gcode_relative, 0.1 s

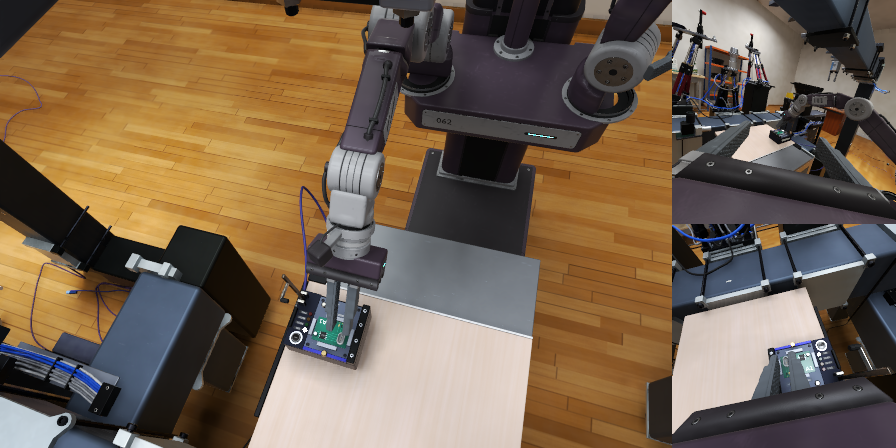R 685 -188 111, 57 -1 -82, 0 -100 1, 16. L 301 222 315, 69 -72 -7, -73 -69 -1, 110. Camera 861 -53 798, -44 -25 -86, -30 95 -12

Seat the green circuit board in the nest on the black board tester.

T1 G91 G1 X-10.5 Y0.2 Z13.9
